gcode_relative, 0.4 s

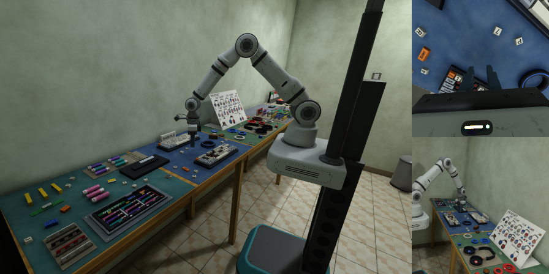R 578 157 79, -1 0 -100, 48 -88 -1, 25. Base. Camera 35 1050 523, 43 -83 -36, -88 -47 3

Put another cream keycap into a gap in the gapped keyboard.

G91 G1 X52.5 Y-43.2 Z-1.0 A-0.1 B-0.2 C-38.4 S24.6
